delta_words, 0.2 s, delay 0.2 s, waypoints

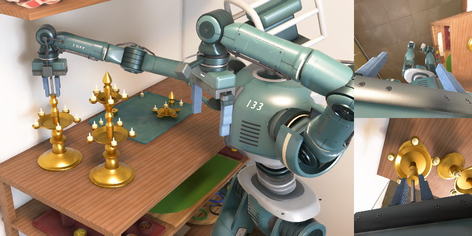R -424 646 1467, 0 100 -1, 100 0 6, 25. L 82 453 904, 0 100 0, -45 0 89, 110. Base. Camera 921, 1 45 89, 100 -2 0

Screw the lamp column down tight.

R up 1 cw 50 open 11 L right 0 B500500500
